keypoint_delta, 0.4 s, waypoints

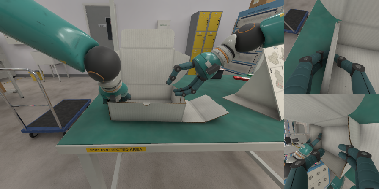R 117 137 351, -76 65 9, 65 75 7, 35, tips 0 -27 146, 12 25 147, -12 26 147. L -100 214 378, -8 75 66, 99 0 12, 4, tips 0 10 144, 12 -10 145, -12 -12 146. Base. Head 0 26. Camera 239, 0 43 90, 100 0 0

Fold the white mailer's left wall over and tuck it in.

R500511500498498501504504502t500500500i500501500m500500500 L499501499498500500507500501t500484492i500510497m500520490 B500500500 E498499
